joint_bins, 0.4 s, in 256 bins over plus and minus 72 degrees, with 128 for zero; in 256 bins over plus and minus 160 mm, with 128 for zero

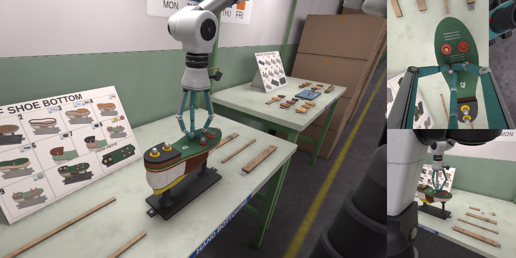R joints 106 17 -125 93 -75 61 123, 482 5 189, 0 -1 -100, -56 83 -1, 9, tips 0 -12 199, 9 1 199, -5 10 199. Torso joints 455. Base. Camera 242 495 482, 39 -80 -45, -89 -46 5

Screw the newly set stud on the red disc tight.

128 128 128 128 128 128 128 16 127 114 133 148 126 135 120 149 135 128 128 128 128
